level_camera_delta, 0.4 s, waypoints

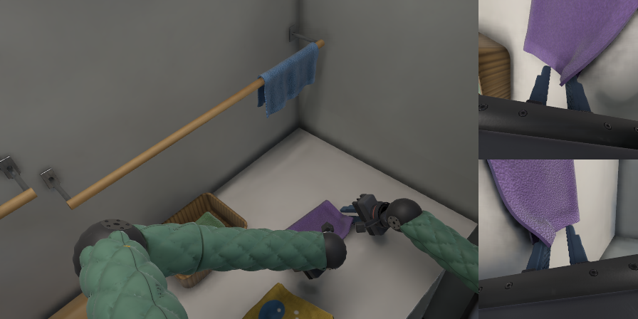R 229 1000 756, -52 64 56, -44 -77 47, 24. L 44 1001 612, -39 82 42, 56 57 -60, 24. Base. Camera 1037, -7 70 71, 100 10 0

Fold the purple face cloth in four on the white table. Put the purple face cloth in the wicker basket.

R527480472500500500500 L526479472500500500500 B500500500
